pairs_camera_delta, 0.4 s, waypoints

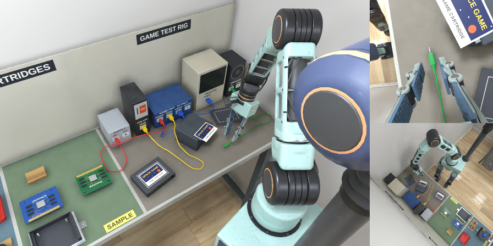R 190 44 1183, -21 77 61, -66 -57 50, 30. Base. Camera 965, 3 -68 -73

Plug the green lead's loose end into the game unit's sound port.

position x=-8 y=+36 z=+32 rotation rx=-0.1 ry=+1.8 rz=+1.2
